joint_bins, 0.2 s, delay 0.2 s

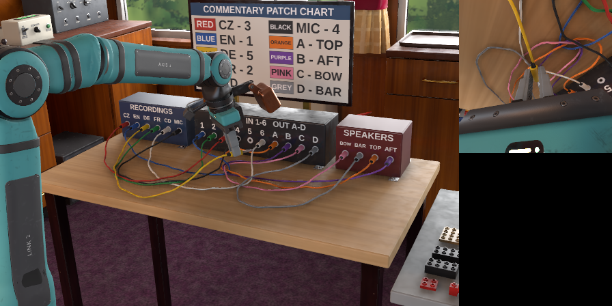R joints -7 1 104 -8 64 34, 704 52 95, 20 -10 -97, 41 91 -1, 13. Camera -293 -977 648, 64 68 -36, 71 -70 -5

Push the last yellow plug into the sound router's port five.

125 138 120 134 125 99 0
